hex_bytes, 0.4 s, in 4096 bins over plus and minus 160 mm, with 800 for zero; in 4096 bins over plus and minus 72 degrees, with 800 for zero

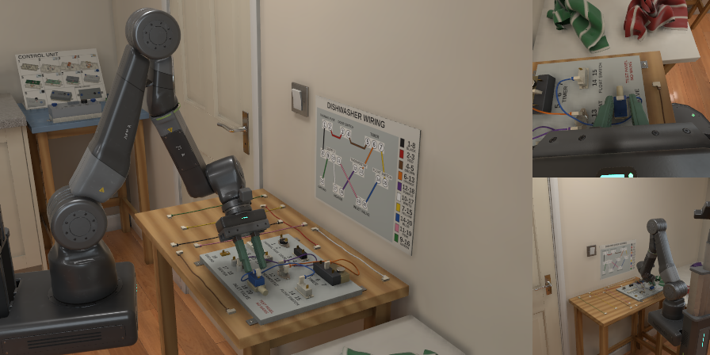R -35 651 1235, 29 78 -55, -88 0 -47, 26. Base. Camera 723, 0 34 94, 100 1 0

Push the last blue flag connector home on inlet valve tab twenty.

89281B7C77FA5F77FBC3D800800800
